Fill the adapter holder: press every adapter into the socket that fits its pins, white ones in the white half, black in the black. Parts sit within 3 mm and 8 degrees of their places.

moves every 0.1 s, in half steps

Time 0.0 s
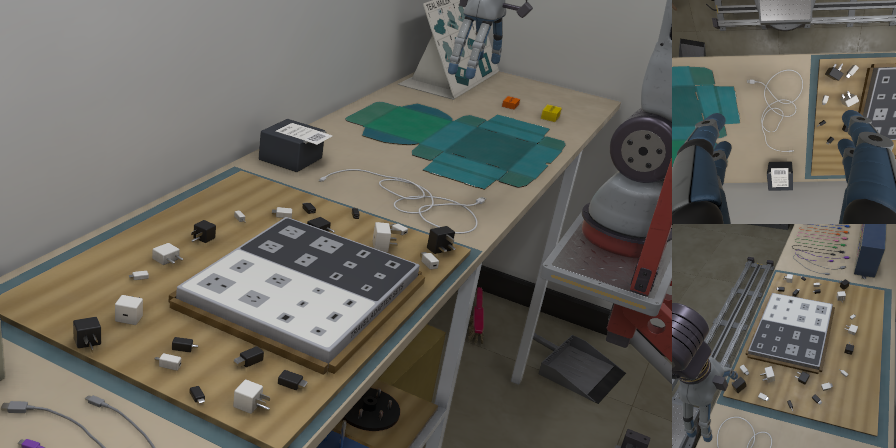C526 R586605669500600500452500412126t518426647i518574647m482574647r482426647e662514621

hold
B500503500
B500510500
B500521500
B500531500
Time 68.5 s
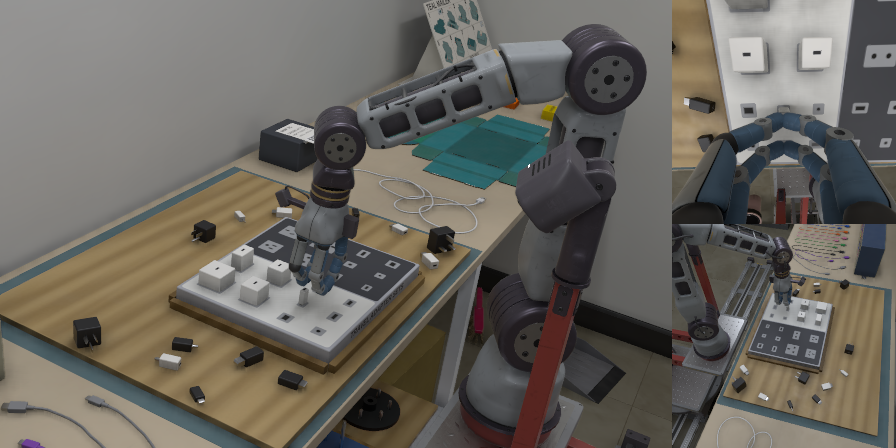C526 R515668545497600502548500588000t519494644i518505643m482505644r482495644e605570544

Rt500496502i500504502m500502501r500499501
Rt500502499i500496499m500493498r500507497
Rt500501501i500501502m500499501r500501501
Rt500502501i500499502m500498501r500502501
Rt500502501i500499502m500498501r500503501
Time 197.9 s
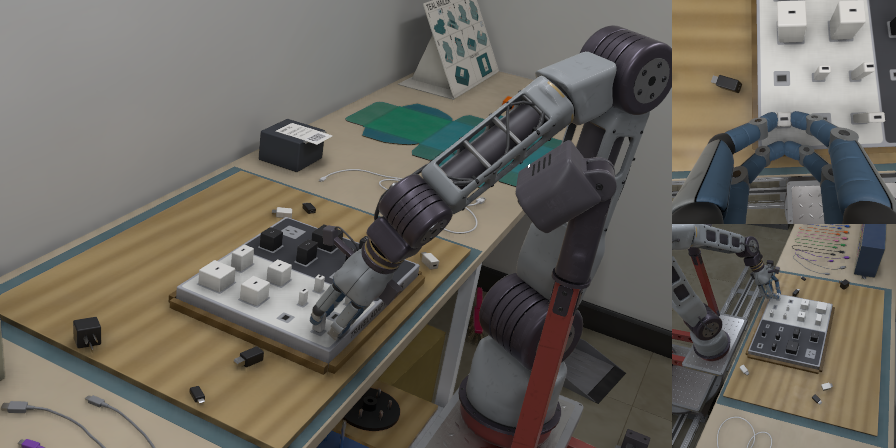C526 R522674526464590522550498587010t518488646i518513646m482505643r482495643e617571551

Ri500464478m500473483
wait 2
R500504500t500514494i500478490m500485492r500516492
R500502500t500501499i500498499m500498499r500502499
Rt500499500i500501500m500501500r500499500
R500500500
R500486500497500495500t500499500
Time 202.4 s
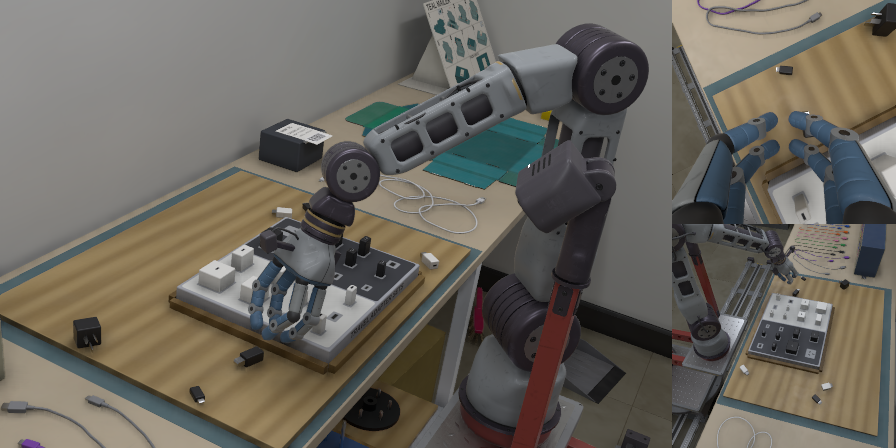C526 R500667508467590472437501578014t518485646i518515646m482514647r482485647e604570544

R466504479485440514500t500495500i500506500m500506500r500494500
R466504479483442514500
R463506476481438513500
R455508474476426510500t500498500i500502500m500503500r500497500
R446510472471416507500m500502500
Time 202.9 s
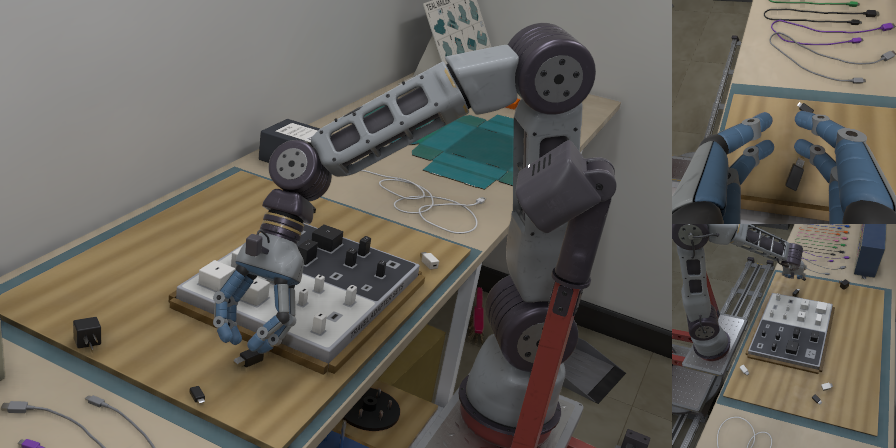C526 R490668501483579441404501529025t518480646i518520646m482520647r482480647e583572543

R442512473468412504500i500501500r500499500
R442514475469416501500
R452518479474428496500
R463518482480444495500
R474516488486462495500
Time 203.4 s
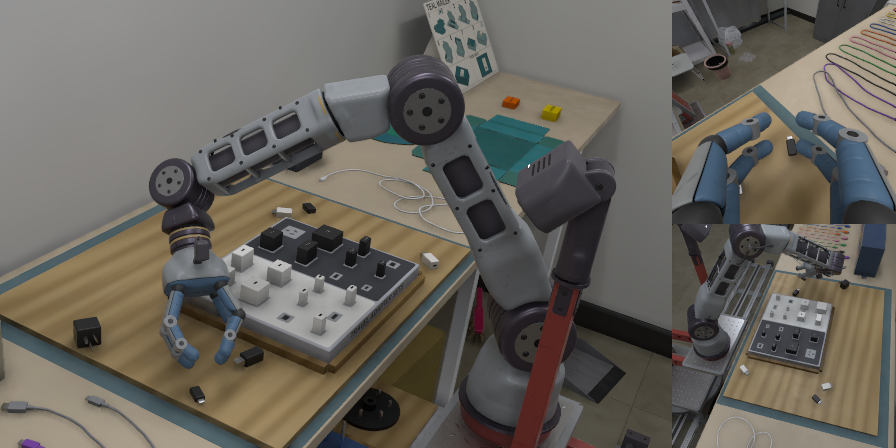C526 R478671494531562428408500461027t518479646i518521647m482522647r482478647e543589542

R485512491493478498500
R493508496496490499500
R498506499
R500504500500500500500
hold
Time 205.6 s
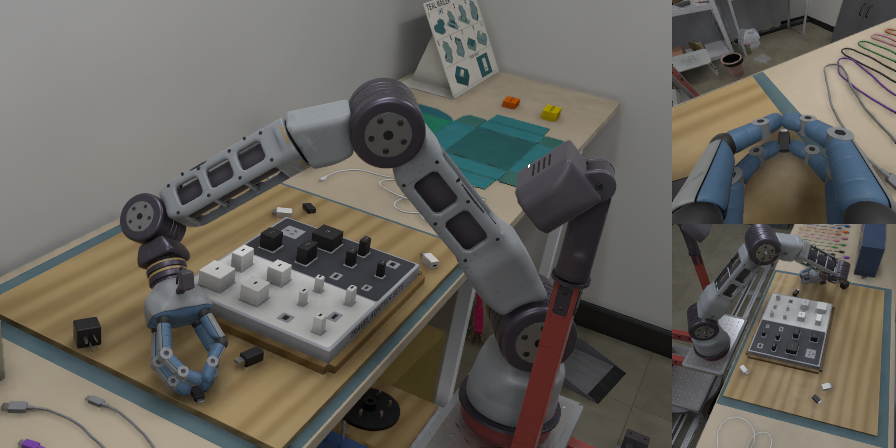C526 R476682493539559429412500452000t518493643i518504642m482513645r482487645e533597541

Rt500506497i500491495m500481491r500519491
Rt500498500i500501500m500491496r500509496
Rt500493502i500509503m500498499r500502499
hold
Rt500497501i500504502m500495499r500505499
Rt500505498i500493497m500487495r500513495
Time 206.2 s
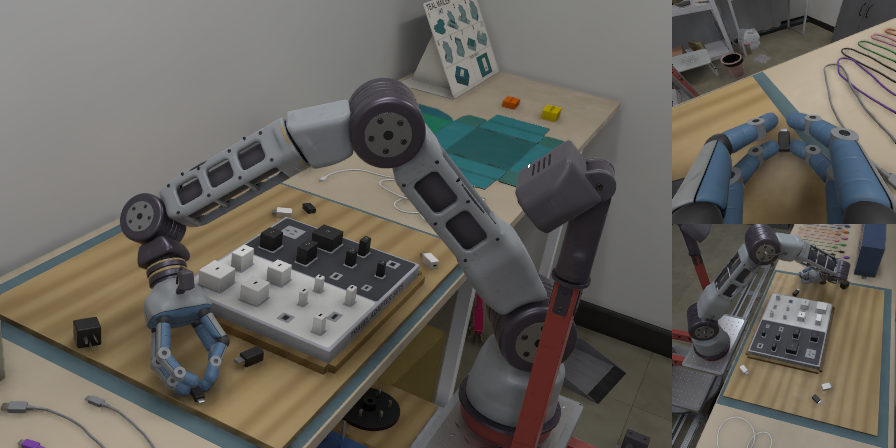C526 R476682493539559429412500452008t518487645i518511644m482514646r482486646e533597541

R500490500t500512494i500483492m500479490r500521490
R502474501t500513494i500482491m500477489r500523489
R505450505502498500500t500508497i500489495m500479490r500521490
R511430512505496503500t500501500i500499500m500488495r500512495
R529416528512492507500t500494503i500509504m500498500r500502500
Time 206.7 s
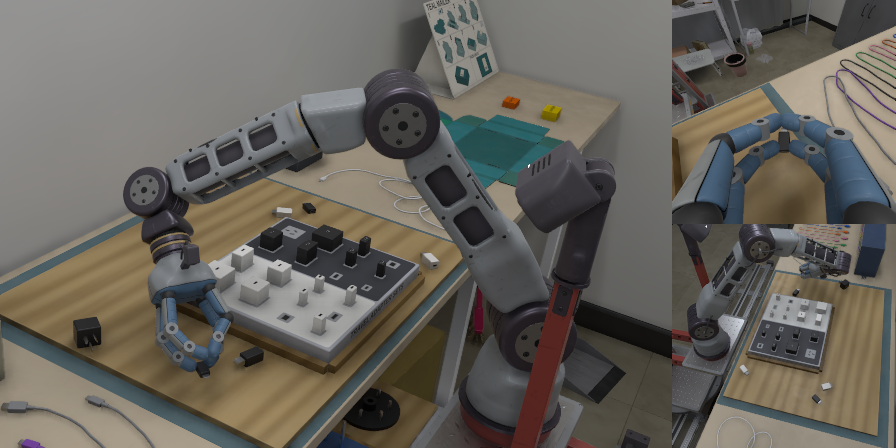C526 R478670496539561432413500450000t518492643i518504642m482513645r482487645e538593541

R546410544519488512500t500494502
R562422561527484516500
R575440572530482520500t500502499i500497498m500491496r500509496
R583458578532480521500t500509497i500488495m500484493r500516493
R586474582532478523500t500511496i500485493m500481491r500519491
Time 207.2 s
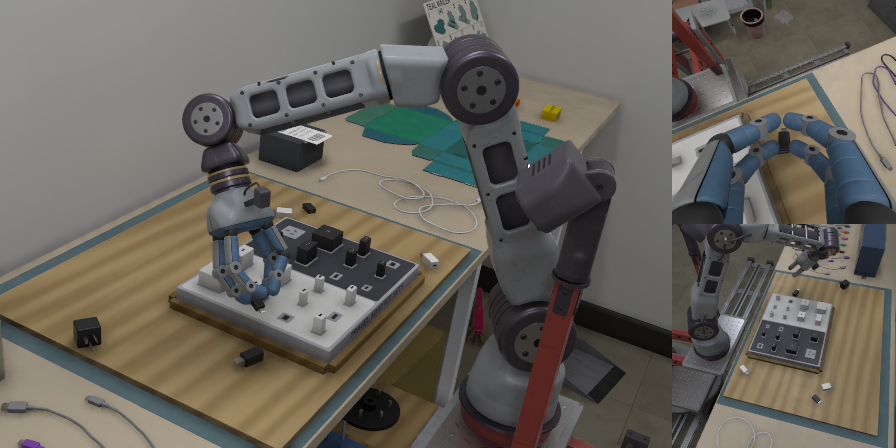C526 R497654514535582456422500437000t518491644i518505642m482513646r482487646e563578543

R587486584533478525500
R589494585531478527500t500502499i500496498m500486494r500514494
R589504587530476530500t500495502i500506503m500496499r500504499
R589510587530476530500t500494502i500508503m500498499r500502499
R589518587528478530500
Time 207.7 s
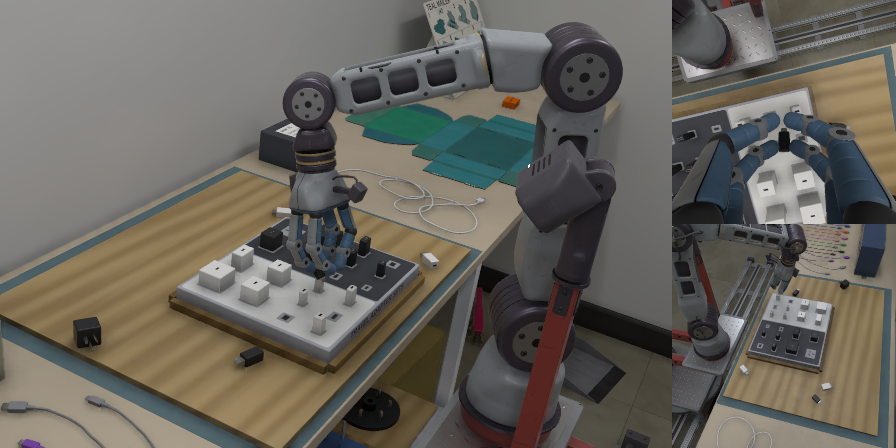C526 R520654538517598486436500423006t518488645i518509644m482514646r482486646e597570544

R588524590527478533500t500501499i500499499m500492497r500508497
R585532586527478533500t500507497i500491496m500486494r500514494
R579540579524480529500t500511496i500484493m500481492r500519492
R563544563518484524500t500509496m500481491r500519491
R546542546513488518500t500504499i500494498m500485494r500515494
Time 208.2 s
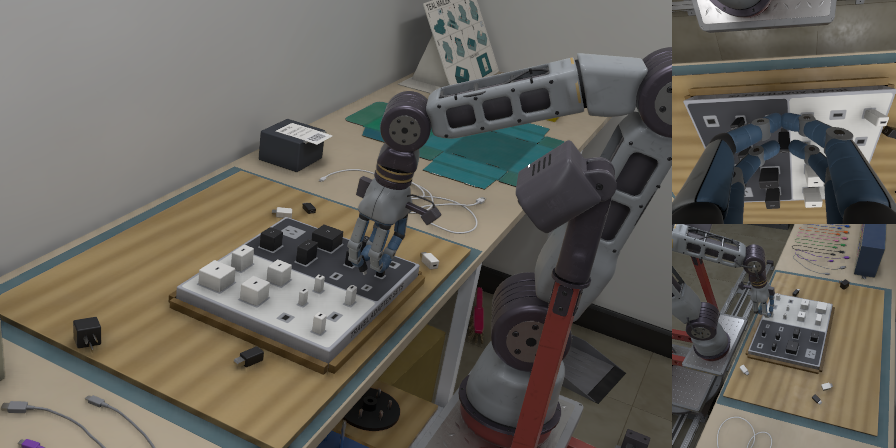C526 R539664559491599505450500413000t518492643i518504642m482513645r482487645e632574539

R528536530507494511500t500496502i500505503m500495499r500505499
R514530515503498505500t500494502i500508503m500498500r500502500
R505518505503498503500m500497499
R502508501t500500499i500500499m500492497r500508497
Rt500506498i500492497m500487495r500513495
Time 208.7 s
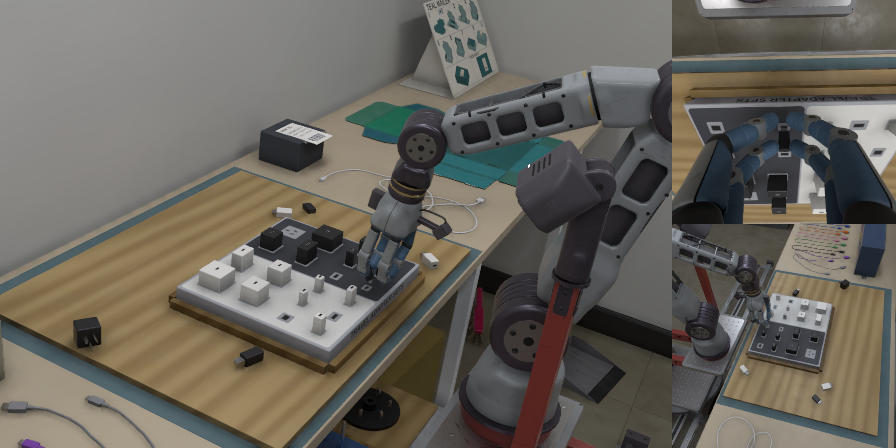C526 R542670562486599508452500412006t518488645i518509644m482513646r482486646e637575536

Rt500508497i500489495m500485493r500516493
Rt500508497i500489495m500483492r500517492
Rt500504498i500494497m500485493r500515493
Rt500498501i500503502m500494498r500506498
Rt500494502i500507503m500498499r500502499
Rt500495502
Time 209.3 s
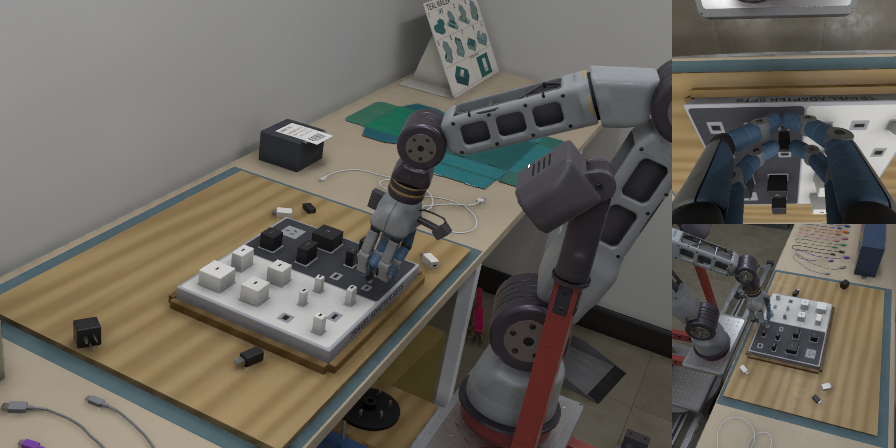C526 R542669562486599508452500412000t518490644i518506644m482513646r482486646e637575536

Rt500499500i500502500m500495498r500505498
R498502500t500505498i500494497m500489496r500511496
R495510503t500509496i500488494m500483493r500517493
R493516504500500498500t500508497i500488495r500517493
R491516504i500493497
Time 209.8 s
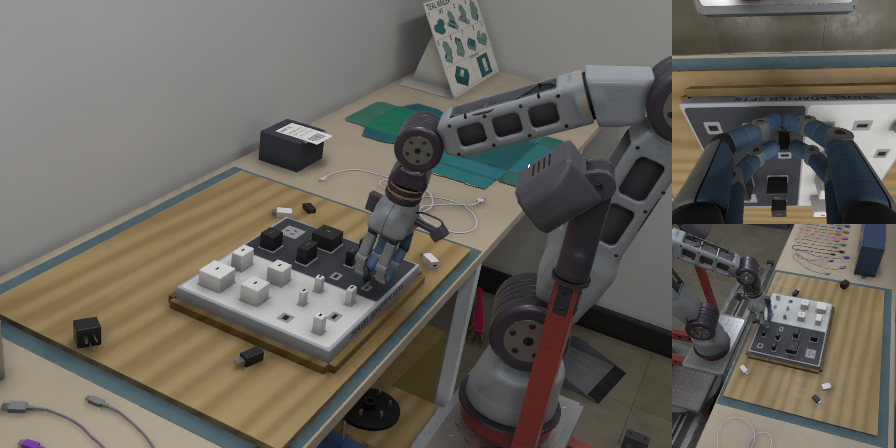C526 R541671563487599507452500412000t518492643i518504642m482513646r482487646e634575536

R493514504t500498501i500502501m500493497r500507497
R497510503t500495502i500507503m500498499r500502499
R500506500t500495502
R503504497t500498500i500503501m500495498r500505498
R505502497t500504498i500494497m500489496r500511496
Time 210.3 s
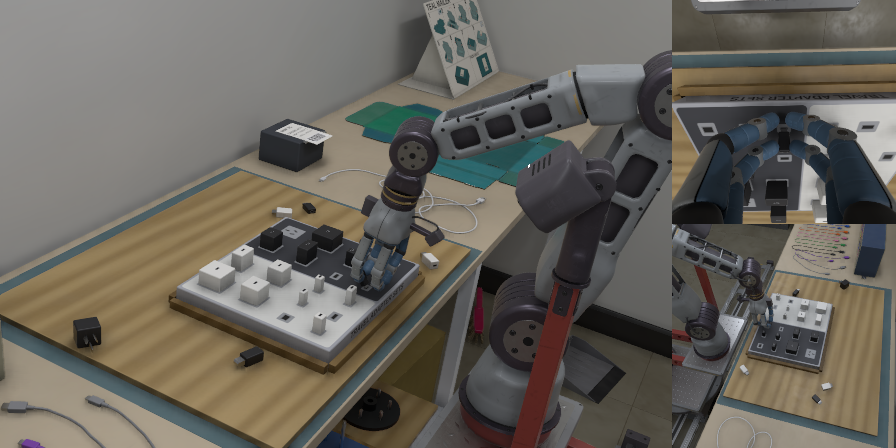C526 R540673563487599507452500412006t518487645i518510645m482514645r482486645e632574537

R507502496t500509496i500488494m500484493r500516493
R507502496t500510496i500487494m500482492r500518492
R505500497t500507497m500482492r500518492
R506500499t500500501i500500501m500491497r500509497
R506502499t500494502i500507503m500498500r500502500
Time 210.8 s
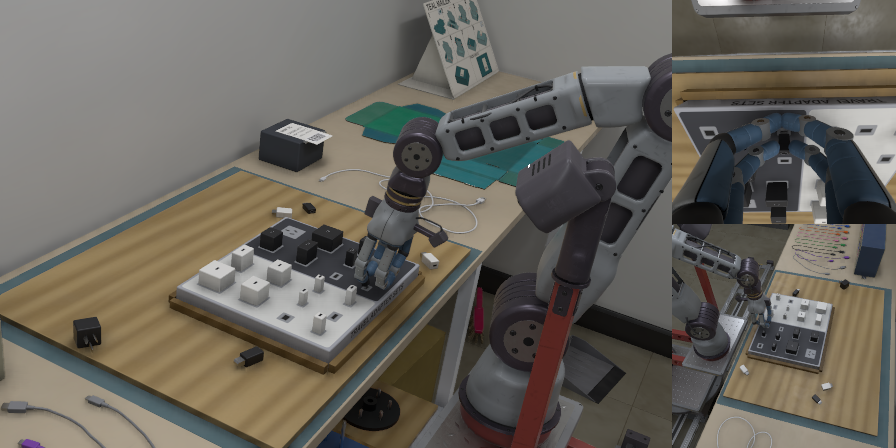C526 R541673562487599508452500412000t518492643i518504642m482513645r482487645e634575537

R505502497i500507503
R503502497t500498501i500503501m500495499r500505499
Rt500505498i500494497m500489496r500512496
Rt500510496i500486493m500482492r500518492
Ri500488494
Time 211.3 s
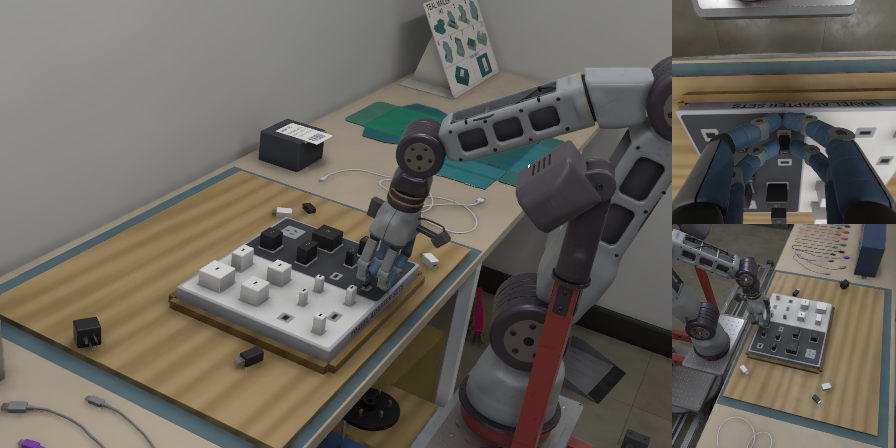C526 R542673562487599508452500412000t518492644i518505642m482513645r482487645e635575536

Rt500504498i500493497m500484493r500515493
Rt500498501i500503502m500493498r500506498
Rt500494502i500508503m500498500r500502500
Ri500507503
R500502500502502500500t500498500i500502500m500494498r500505498
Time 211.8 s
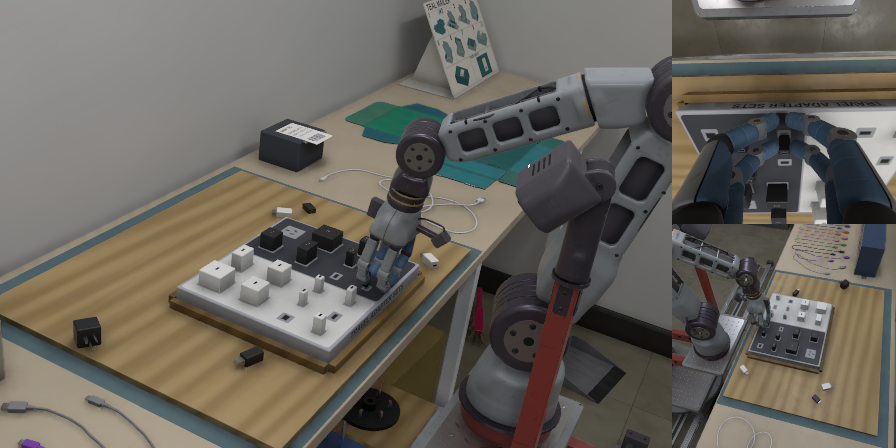C526 R542673562487599508452500412007t518487645i518510645m482514646r482486646e635575536

Rt500505498i500493497m500488495r500512495
R500504500t500510496i500486494m500482492r500518492
R500506500t500511496i500486494m500481492r500519492
R502506500t500507497i500491496
R502506500t501500500i500500501m500490497r500510497
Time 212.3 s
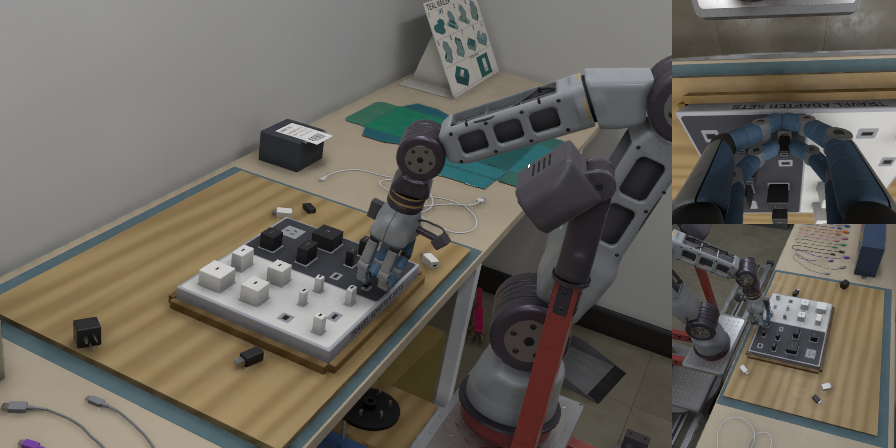C526 R542674562487599509451501413000t518492643i518504642m482513645r482487645e635575537

R501508498t500494502i500508503m500498500r500502500
hold
Rt500497501i500504501m500495499r500505499
Rt500504498i500495497m500489496r500511496
Rt500510496i500487494m500483493r500517493
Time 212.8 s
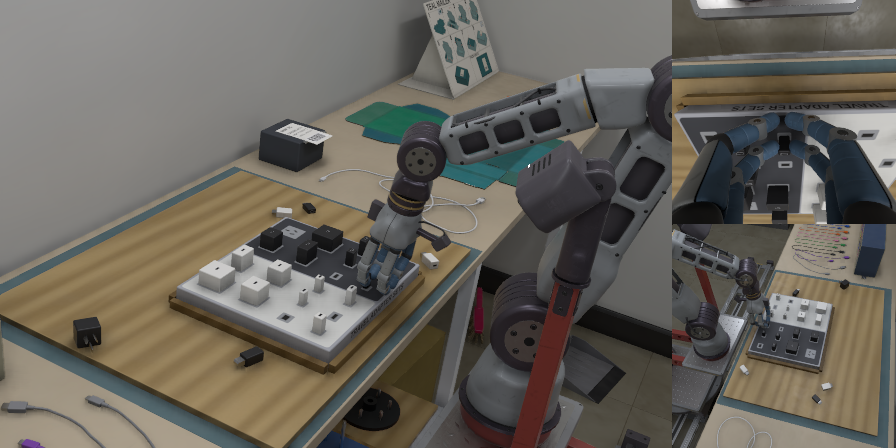C526 R542674562487599509451501413002t518489644i518507643m482513645r482487646e635575537

Ri500487494m500483492r500518492
Ri500492497m500483493r500517493
Rt500502499i500497499m500488495r500513495
Rt500498501i500502501m500492497r500508497
R500504500t500493502i500509503m500500499r500501500
Rt500490503i500514504m500505501r500495501
Rt500491502i500513503m500506501r500494501
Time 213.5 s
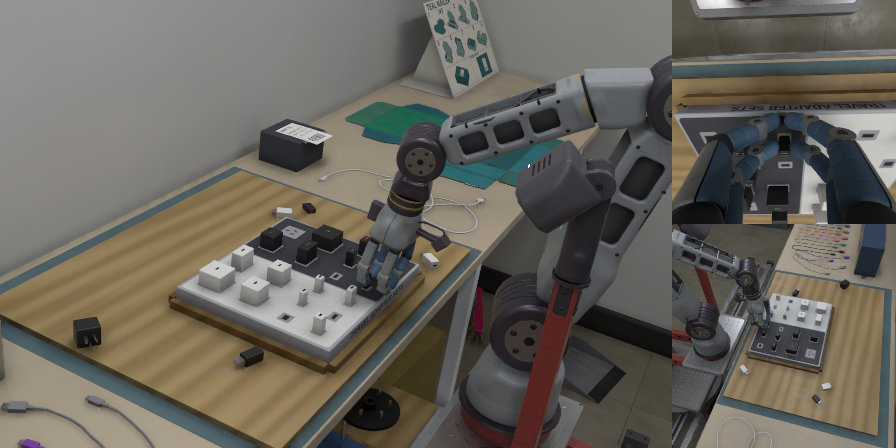C526 R543674562487599509451501413009t518486645i518511645m482514645r482486646e635575537

Ri500508502m500506502r500494501
Rm500503501r500497501
hold
hold
Rr500501500
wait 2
R498480500497500495500t500503500i500497500m500496500r500504500
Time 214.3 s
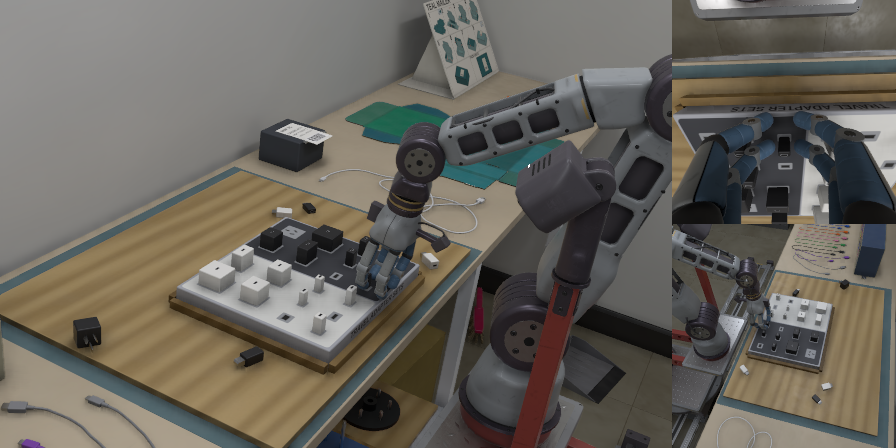C526 R543674562488599508451501413022t518481646i518519647m482519647r482481647e635575537

R497464503494500491500t500504500i500495500m500495500r500506500
R495468503491500488500m500495500
R495482503490500486500t500504501i500495500m500495500r500506500
R495494503493500489500t500504501i500495500m500495500
Rt500504500
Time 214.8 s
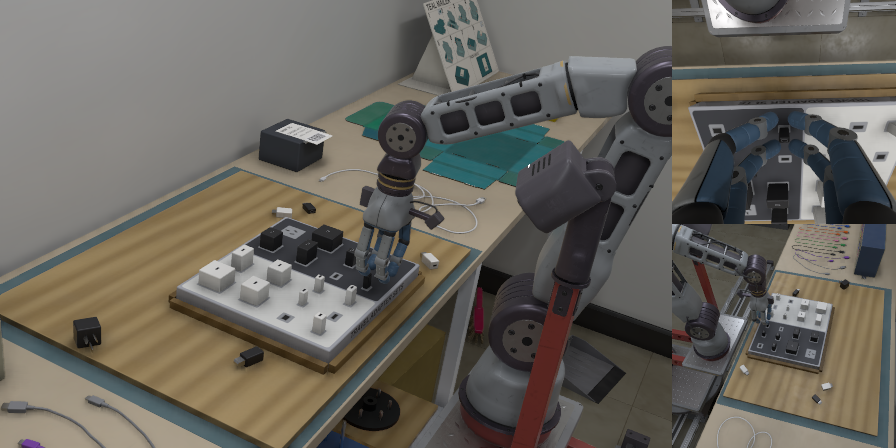C526 R542669562498600501452500413009t518487647i518512647m482512647r482489647e629573537

Rt500503499i500496499m500495499r500505499
Rt500508497i500489496m500489496r500512496
Rt500503500i500497500m500497500r500503500
Rt500503501i500497501m500497501r500503501
Rt500503501i500498502m500497501r500502501
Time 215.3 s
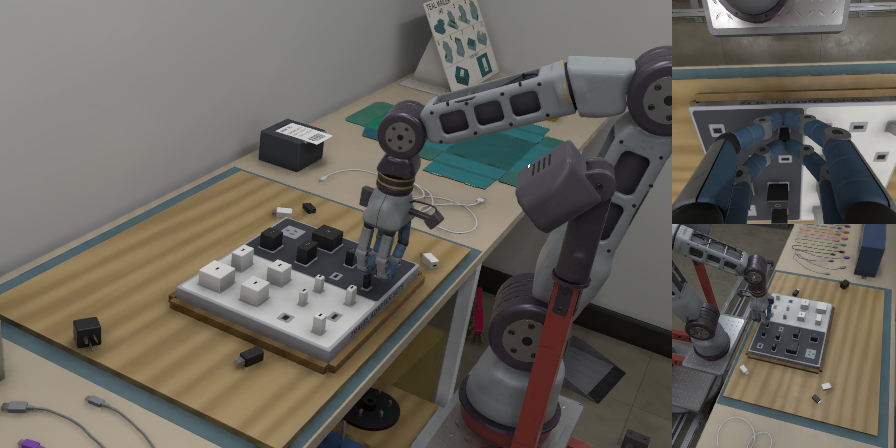C526 R542669562498600501452500413000t518492647i518507647m482507647r482493647e628573537

Rt500503500i500499500m500498499r500502499
R500504500t500511495i500485493m500484492r500517492
R500510500t500514493i500480489m500479489r500521489
R500514500t500506497i500490496m500490496r500511496
R502514500t500503499i500495498m500494498r500505498
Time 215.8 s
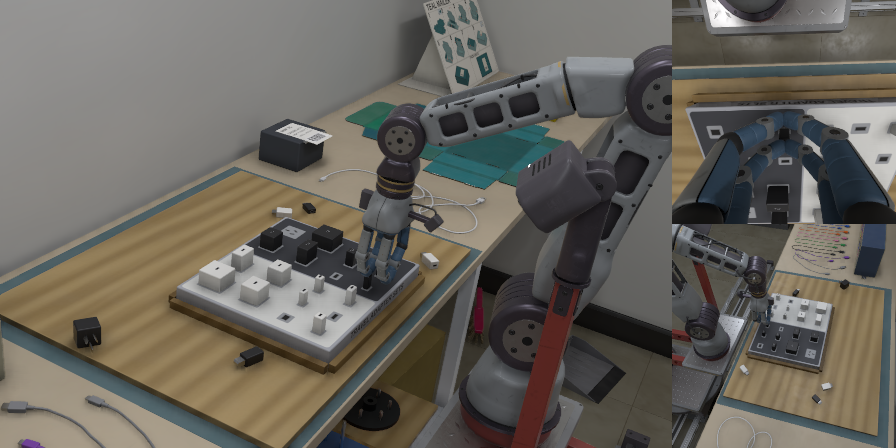C526 R542670562497600502452500413000t518494646i518505647m482506646r482495646e628573537

R502518500t500502499m500495498
R500522500i500495498r500504498
R500522500t500503498m500496499
Ri500496498m500496499r500504499
Rt500503498
Rm500497500r500504500
Rm500497500r500503500
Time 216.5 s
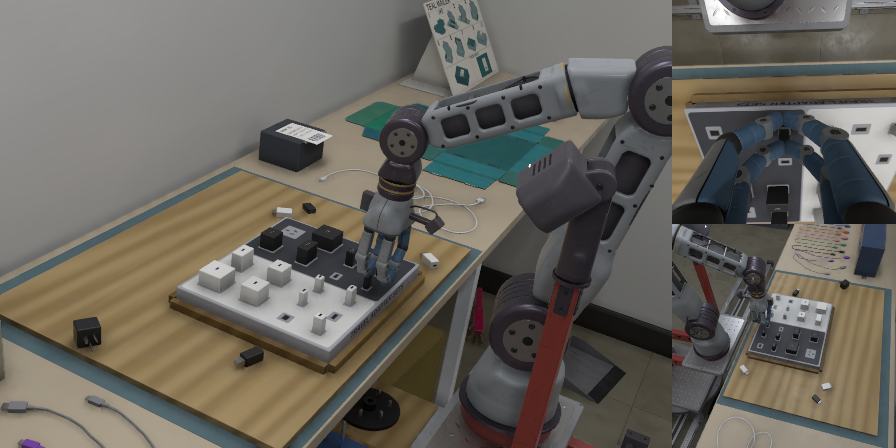C526 R542671562496600502452500413000t518493646i518505646m482506645r482495645e628573537

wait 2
R500514500m500498500r500502500
R500508500
R500502500
R500496502
R497486505500498500500m500498499r500502499
R493478514t500502499
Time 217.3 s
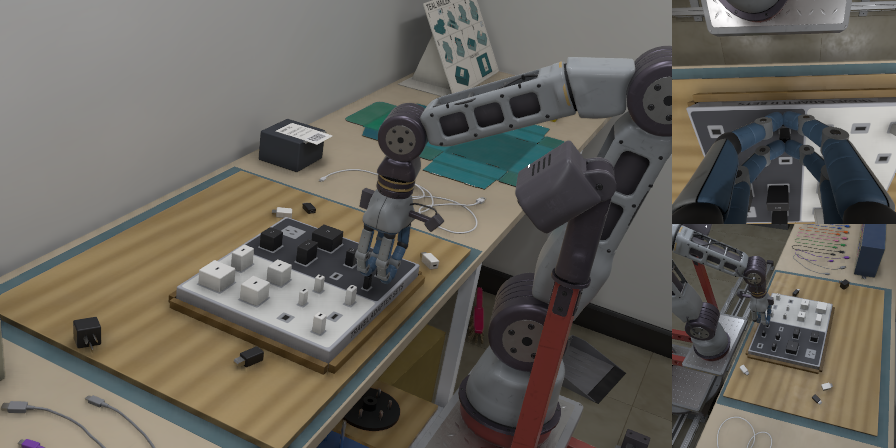C526 R542669563497600502452500412000t518493646i518505646m482507646r482494646e628573537

R480476536503494503500i500497498
R466478562504488507500
R452482588505482513500t500500499i500500499m500501500r500499500
R443490605508480517500t500497500i500504500m500504501r500495501
R439496614508480517500t500492500i500510501m500510501r500489501
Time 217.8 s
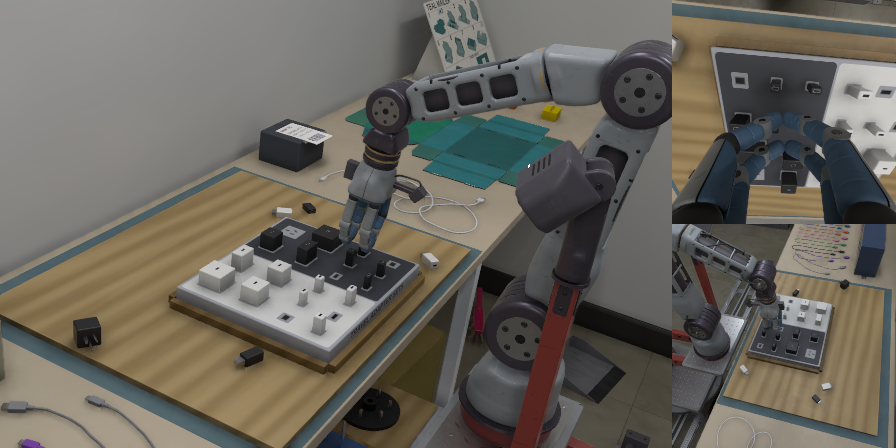C526 R531664581488599504463499407000t518492646i518507646m482508645r482492646e618571537

R438500618508478517500t500495500i500507501m500507501r500493501
R438504618507478519500t500494501i500507501m500507501r500493501
R438508618507478519500t500497500i500504500
R438512618505478519500t500494500i500506500m500506500r500494500
R438514618505478519500t500492500i500508500m500507500r500492500
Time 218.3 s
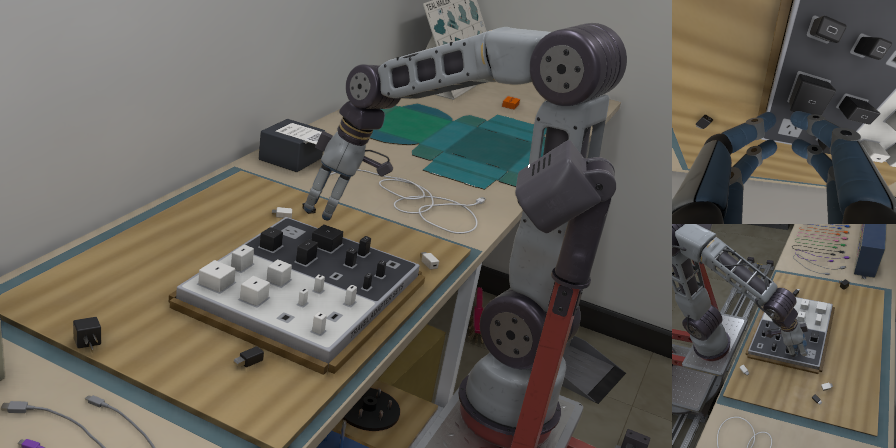C526 R514665612471596504483499401017t518483646i518516647m482517647r482483647e597570551

R440518616505480519500t500490500i500510500m500509500r500491500
R443524611502480518500t500493500
R453528594502484516500t500497500
R462528573503488514500
R475524547502492510500m500499500r500500499
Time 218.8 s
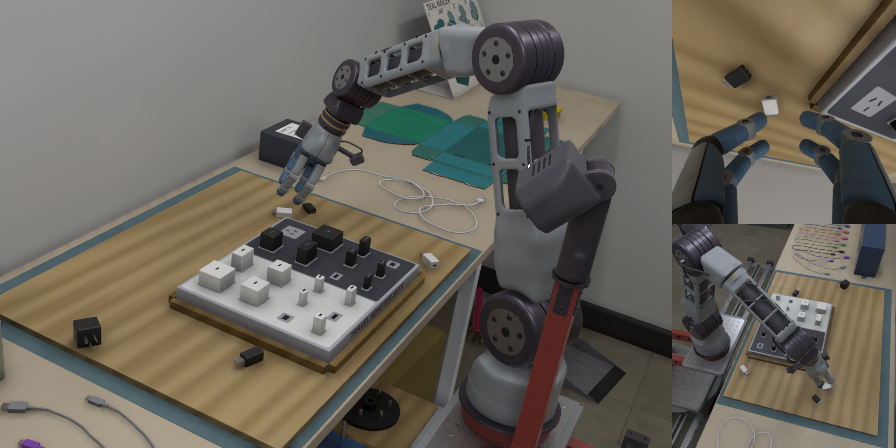C526 R500671639457590500499500400036t518474646i518526647m482526647r482474647e582576572

R484524527501494506500m500499500r500501500
R494516510
R499508502
R500502500i500499500
hold
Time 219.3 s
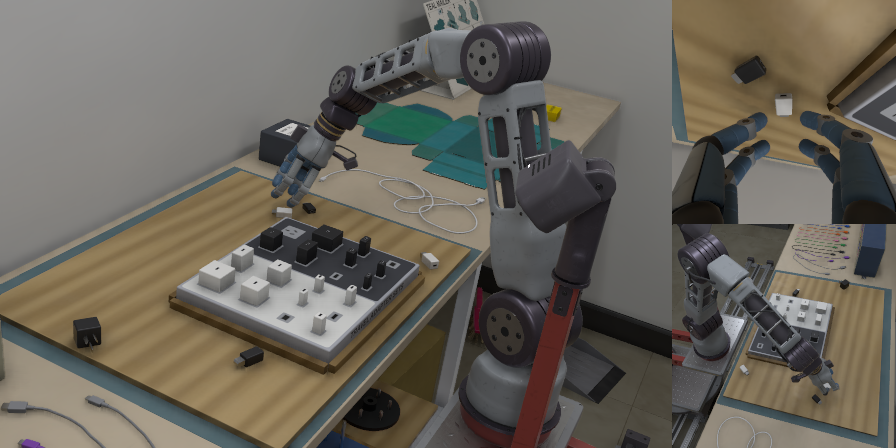C526 R498675643455589499502500400035t518474646i518526647m482525647r482475647e579578576

hold
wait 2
R500516500498500500500t500503500i500497500m500497500r500502500
R502530500t500504499i500494498m500494498r500506498
R502538500t500501500i500499500m500499500r500502500
R500534500t500501500i500497500m500497500r500503500
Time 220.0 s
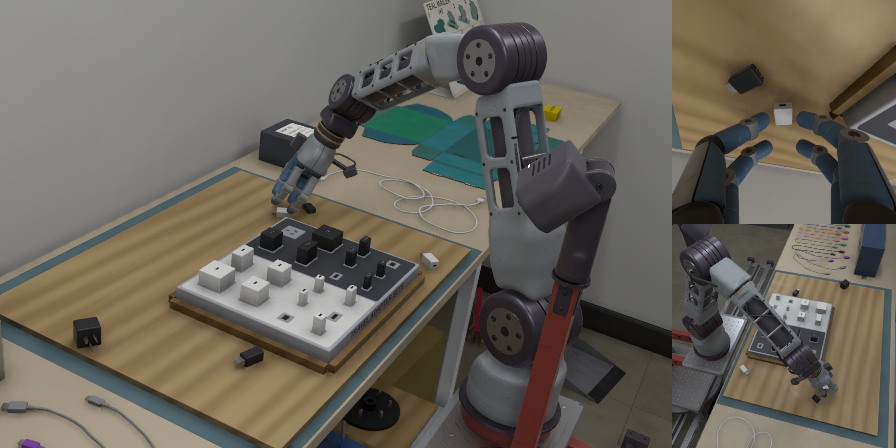C526 R499680643455589498502499400028t518477646i518521646m482522646r482478646e578579578

R500526500t500506499i500492498m500492498r500508498
R500512498t500501500i500499500m500499500r500501500
R500504500i500502501m500502501r500498501
Rt500497501i500505501
Rt500499501i500501501m500500501r500500501
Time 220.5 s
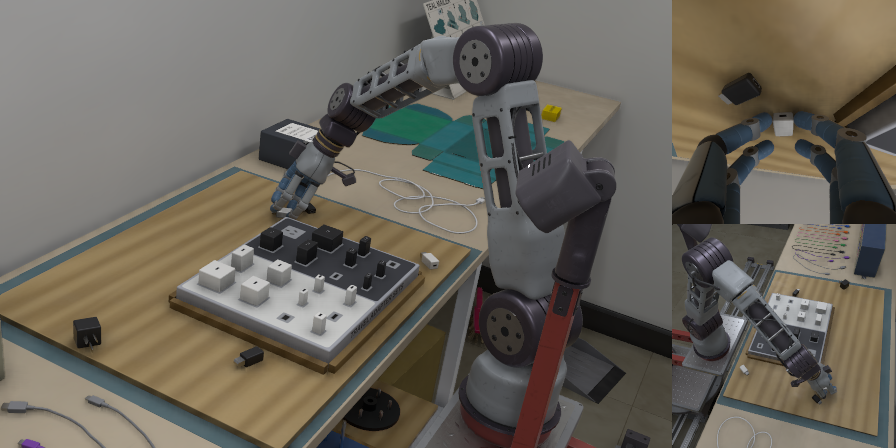C526 R498683642455589499502500400024t518479646i518519646m482521647r482479647e577580579

Rt500503501i500498501m500496500r500504500
hold
Rt500508497i500488496m500487495r500513495
Rt500518493i500475489m500476489r500525489
Rt500517493i500474489m500476489r500524489
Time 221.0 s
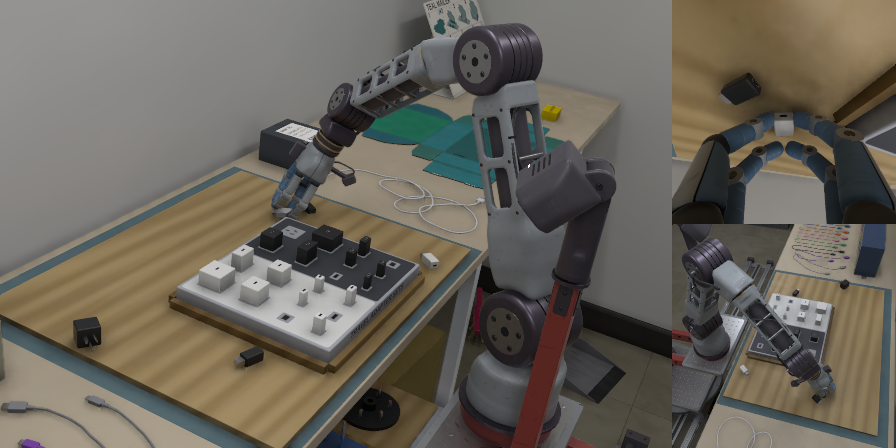C526 R498683642455589499502499400018t518483646i518517646m482506642r482494642e577580579

Rt500513495i500480492m500488495r500512495
Rt500510497i500484495m500495499r500504499
Rt500507497i500488496m500499500r500501500
R500500500t500505499i500492498m500502502r500498502
R499490502500502500500t500503499i500494499m500504502r500496502
R497478505500508500500t500502499i500496499m500506502r500495502
R490472517500528500500t500499500i500501500m500509502r500491502
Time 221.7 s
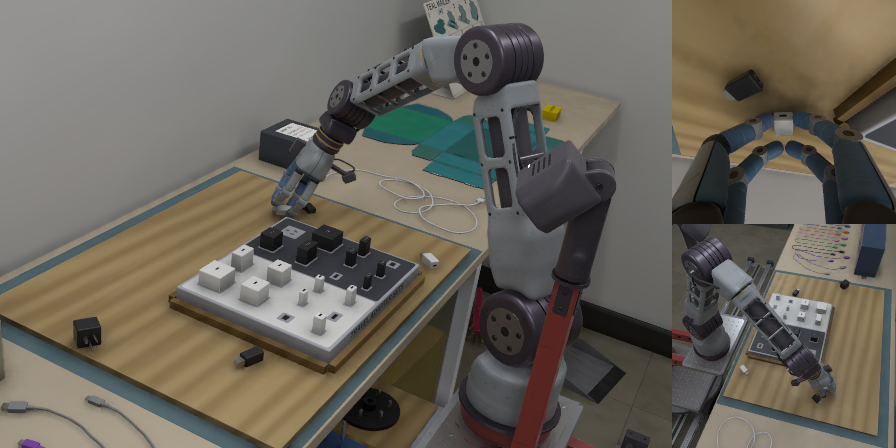C526 R498681643455589500500499400020t518482646i518517647m482509644r482491644e577579578

R485476531500550500500m500507502r500493502
R482488537500562500500t500502500i500498499m500503501r500497501
R480496538500566500500t500504499i500494498m500498499r500502499
R479504540500566500500m500497499
R480508538502566500500r500503499
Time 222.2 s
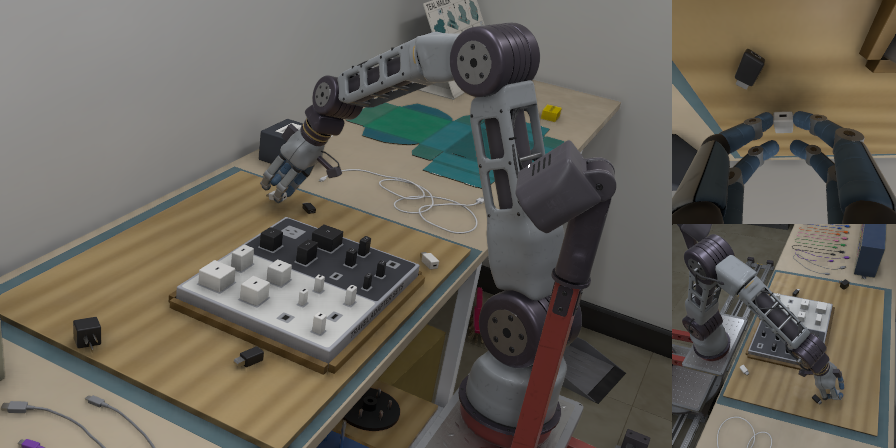C526 R494678653461589523448499415020t518482646i518517646m482514645r482487645e574579577

R482514537500564500500i500495499
R483516533500556500500m500499500
R490522525500546500500
R493518514502530500500
R496512507500514500500
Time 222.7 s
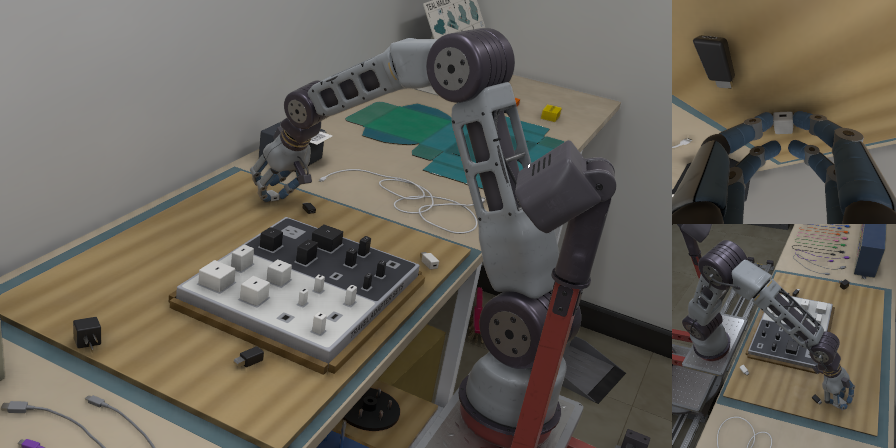C526 R491683661476589538416500446020t518482646i518517646m482512645r482488645e566583580

R499506502500506500500t500502499i500498499
Rt500501500i500501500
Rt500499500m500501500r500499500
Ri500501500
Rt500498500i500502500m500502500r500498500
Rt500498500m500502500r500498500
Rt500494500i500506501m500505500r500495500
Rt500494500i500507501
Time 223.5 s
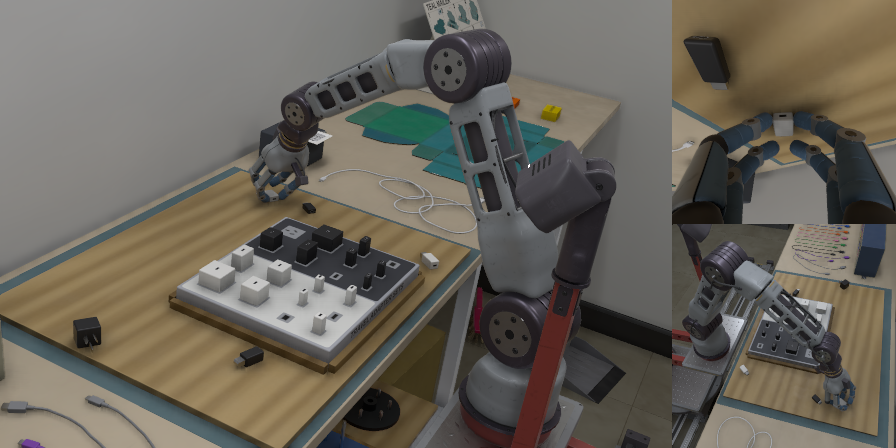C526 R491683662477589538414500448023t518480646i518518646m482515645r482486645e566584580

Rt500494500i500508501
Rt500496500i500508501
R500502500505500503500
R501500498512500507500i500507501
R501500498517500510500t500501501i500503502m500506502r500494502
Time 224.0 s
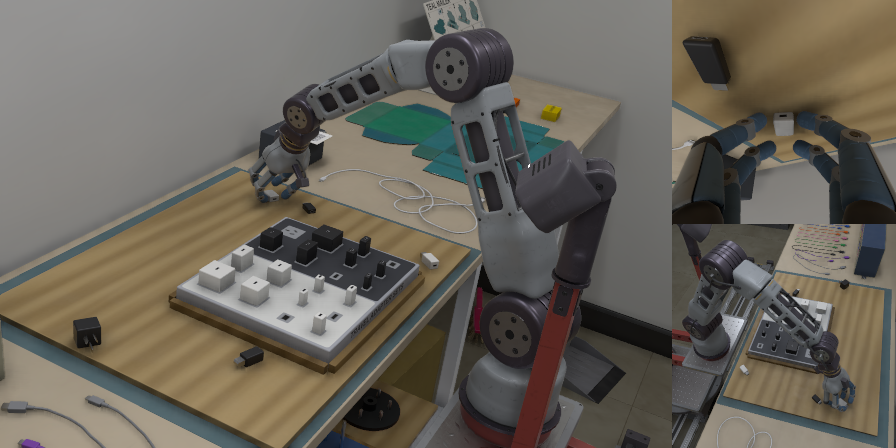C526 R491683662475587542414501448033t518474646i518523645m482518645r482483645e567583579

R501500496517500510500t500501500i500498500m500501501r500498501
R501500498515500509500t500506499i500492499m500495499r500504499
R501500498515500509500t500509497i500487496m500488496r500511496
R504498499515500509500t500501501i500502501m500504501r500496501
R503498497515500509500
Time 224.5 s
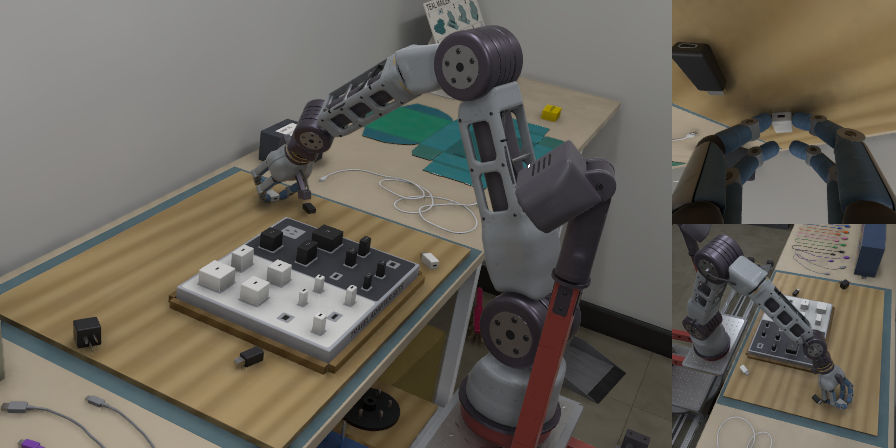C526 R491682661468578554414501448021t518479645i518516644m482513644r482486644e569581575

R501498498515500509500i500509503
R501498496515500509500i500504501
R501500496515500509500
R501500496512500507500i500502500
R501500498512500507500i500501500
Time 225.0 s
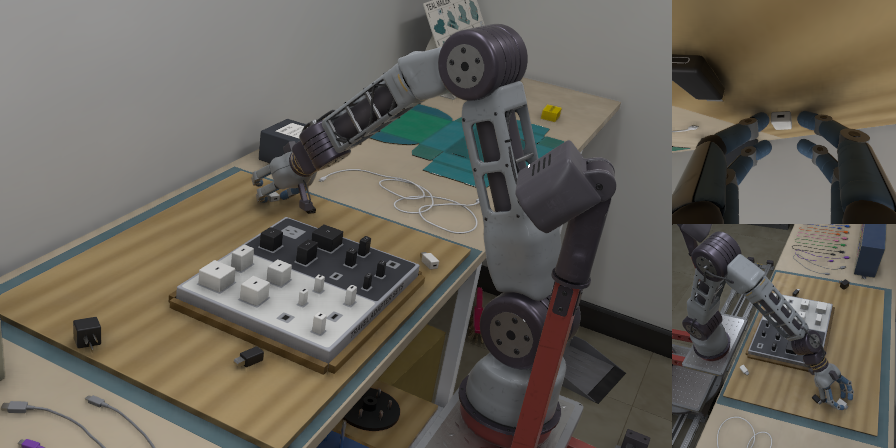C526 R491682661462568563414501448031t518476647i518523647m482523647r482477647e570580573

R501498498512500507500
R500498498508500506500
R498498499505500505500
hold
hold
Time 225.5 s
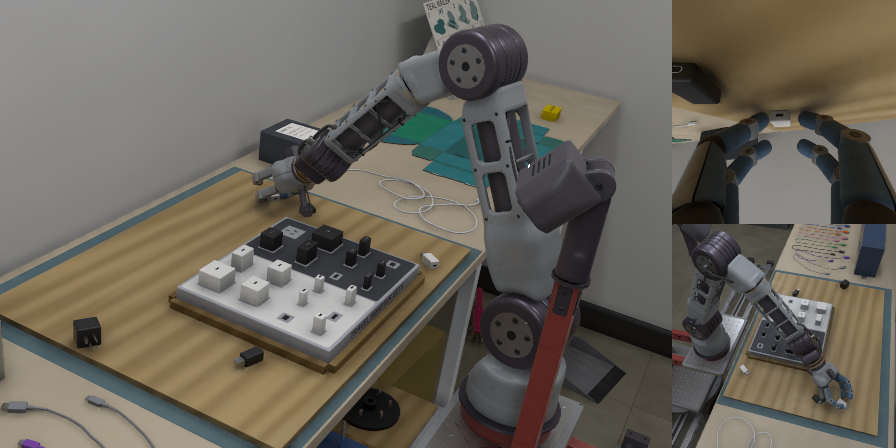C526 R491681661459561568414500448032t518476647i518524647m482523647r482477647e570580573

Ri500499500
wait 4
R502500501
hold
hold
hold
R503504503500492500500
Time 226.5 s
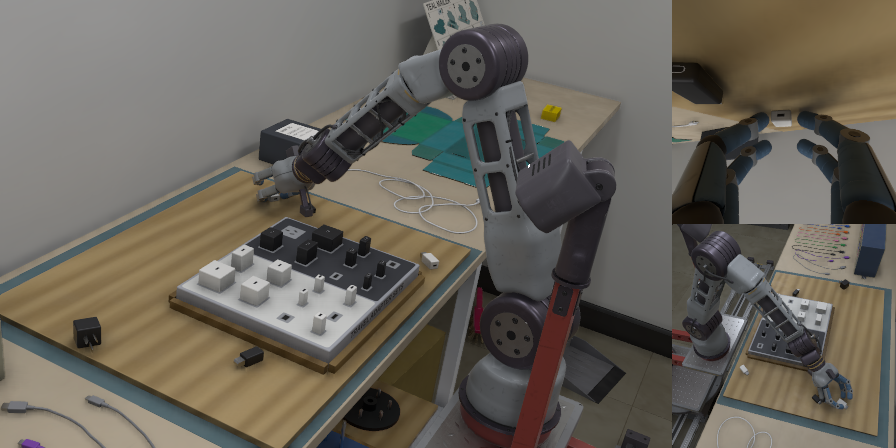C526 R491681661459561568414500448031t518476647i518523647m482523647r482477647e570580573

R506506507500486500500t500503500i500498500m500498500r500502500
R506504507500488500500t500506500i500495500m500495500r500505500
hold
Rm500496500r500505500
Rt500502499i500497499r500501499
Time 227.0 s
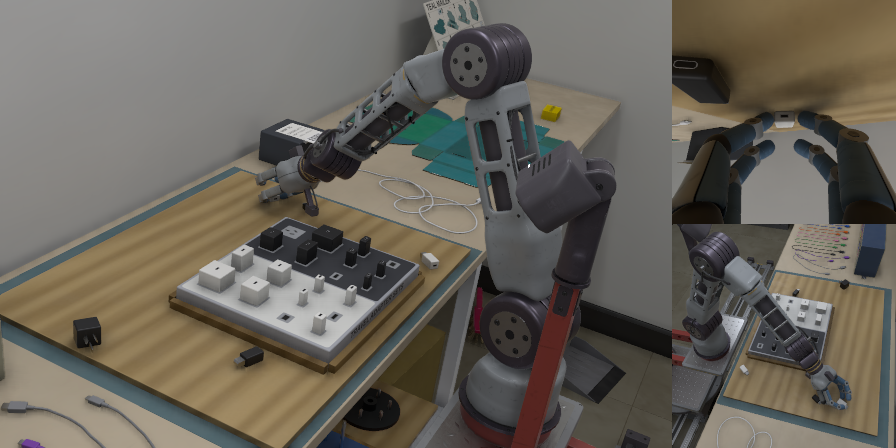C526 R492681661454561564419499442026t518482647i518523647m482519647r482481647e572579574

Rt500510496i500484495m500486495r500513495
Rt500501500i500493499m500499500r500501500
Ri500494499r500499501
Rt500497501i500494500
Ri500493499
